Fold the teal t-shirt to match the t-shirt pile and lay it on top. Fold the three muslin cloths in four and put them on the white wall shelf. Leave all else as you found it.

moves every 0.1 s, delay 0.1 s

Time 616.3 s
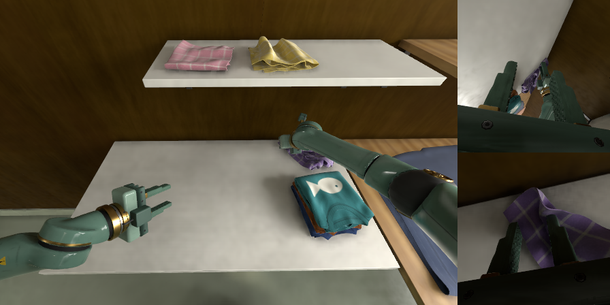C548 R563639389503580559600497500030e590574292 L461608311550553569500421561039e368566244 E500548

R501504500499500500496
hold
R501504500499500500495
hold
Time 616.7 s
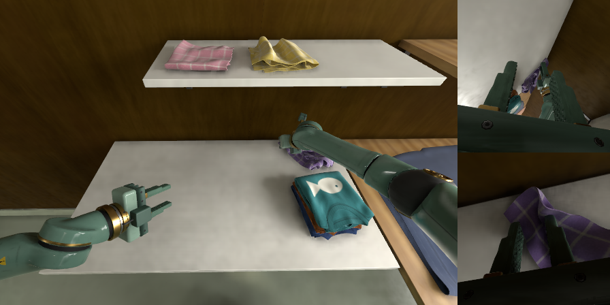C548 R563639389502581559600497500022e589574292 L461608311550553569500421561039e368566244 E500548

R501504499499500499495
hold
R500505500500500500494
hold
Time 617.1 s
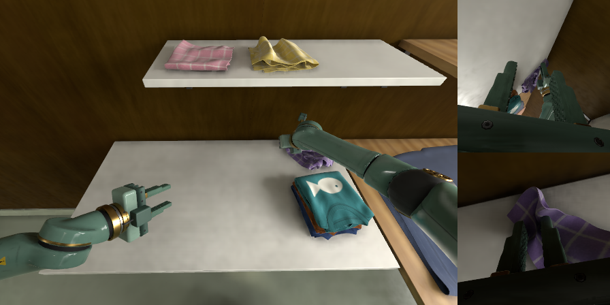C548 R563639389503581559600497500012e589574292 L461608311550553569500421561039e368566244 E500548

R500504499499500500497
hold
R500505499499500500495
hold
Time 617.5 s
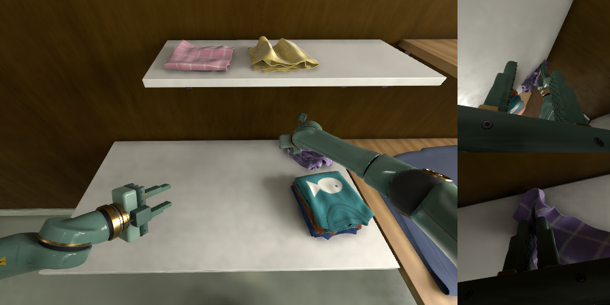C548 R563639389503581559600497500002e589574292 L461608311550553569500421561039e368566244 E500548

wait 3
R500505499499500500490
hold
hold
R500502499
R499498498
R497493498
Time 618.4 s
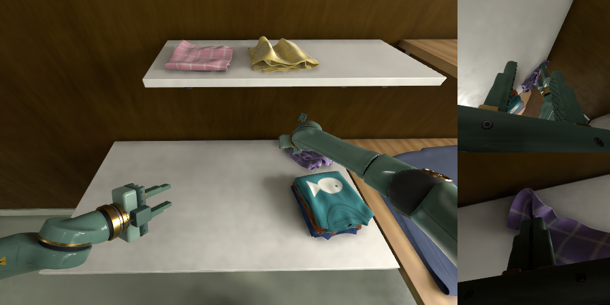C548 R563639388503581559600496500002e589574292 L461608311550553569500421561039e368566244 E500548

R493488497
R487485496501500501500
R481486495502500501500
R474487494502500501500
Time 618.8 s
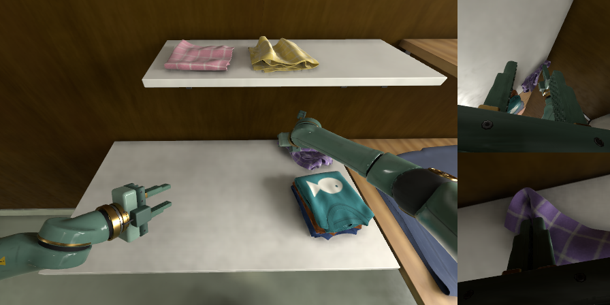C548 R559635387502580559600497500002e591573292 L461608311550553569500421561039e368566244 E500548

R467488493502500502500
R463488492503500502500
R461489491
R463489491502500501500
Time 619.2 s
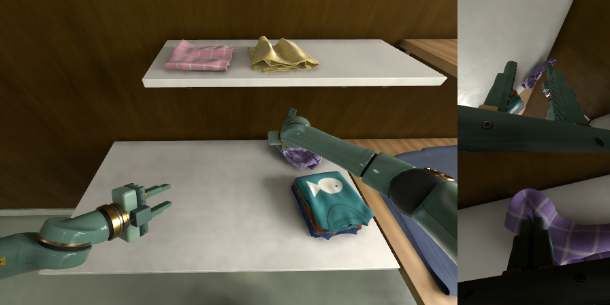C548 R545630384500578562600499500002e588574293 L461608311550553569500421561039e368566244 E500548

R464489491502500501500
R466489489
R467489488
R468489486
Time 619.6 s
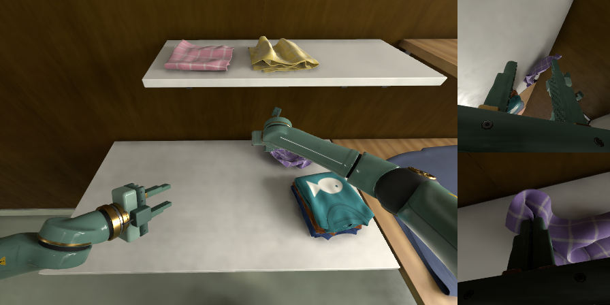C548 R531625380500577564600500500002e582575294 L461608311550553569500421561039e368566244 E500548

R468489485
R468490483
R469490483
R469490482
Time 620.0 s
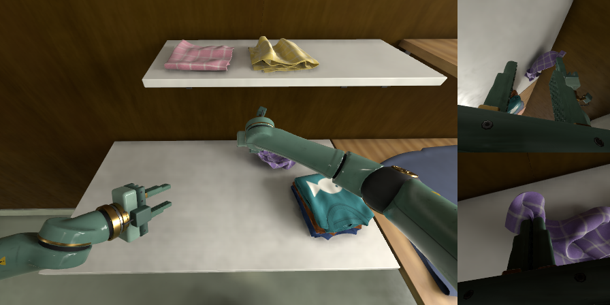C548 R517621373500577564600500500002e575576295 L461608311550553569500421561039e368566244 E500548

R469490481
R475492483
R482495487
R490497493
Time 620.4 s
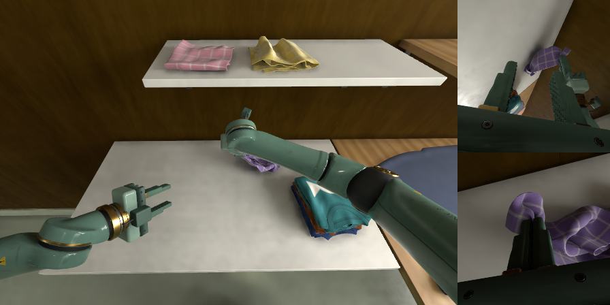C548 R506617366500577564600500500002e569577296 L461608311550553569500421561039e368566244 E500548

hold
hold
hold
hold
B495502500
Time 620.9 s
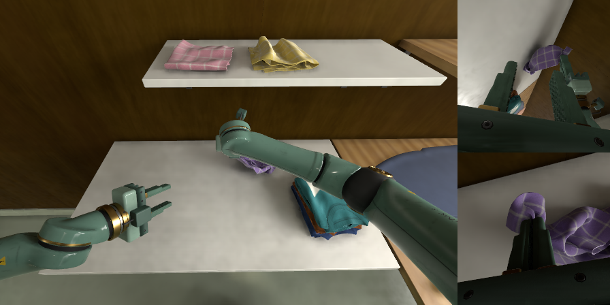C548 R504617365500577564600500500002e569577296 L461608311550553569500421561039e368566244 E500548

B485507500
L500499498500500500500 B474512500
B465516500
B457518501
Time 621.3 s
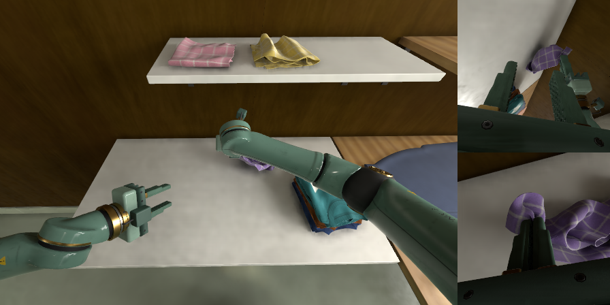C548 R504617365500577564600500500002e568577294 L461608311550553569500421561039e367566242 E500548

B452521501
B449523500
B448523500
B450522500
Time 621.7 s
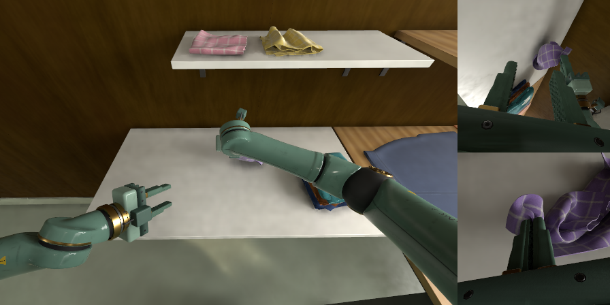C548 R504617365500577564600500500002e567577293 L461608311550553569500421561039e367566241 E500548

B455520500
B461517500
B471512501
B481508501
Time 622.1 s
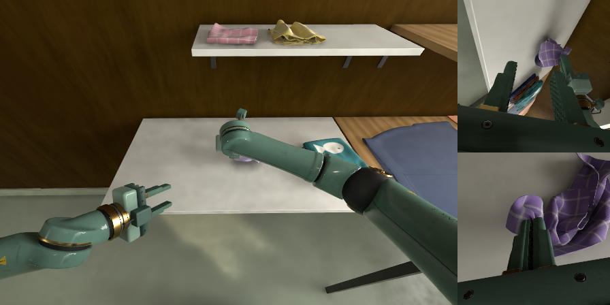C548 R505617366500577564600500500002e568578295 L461608311550553569500421561039e368566243 E500548

hold
hold
L500500501
hold
